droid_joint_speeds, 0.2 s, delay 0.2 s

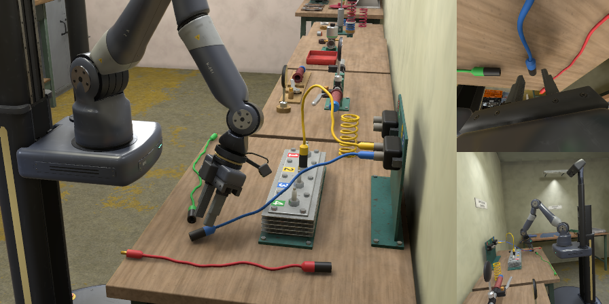R joints 24 50 94 -30 52 -41, 380 -237 54, -33 -28 -90, 63 -78 1, 37. Torso joints 492. Base. Camera 673 -1360 659, -20 91 -37, 98 21 0

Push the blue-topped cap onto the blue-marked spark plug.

[0.02, 0.20, -0.08, 0.02, -0.07, 0.12, 0.66, 0.000, 0.000, 0.000, 0.00]
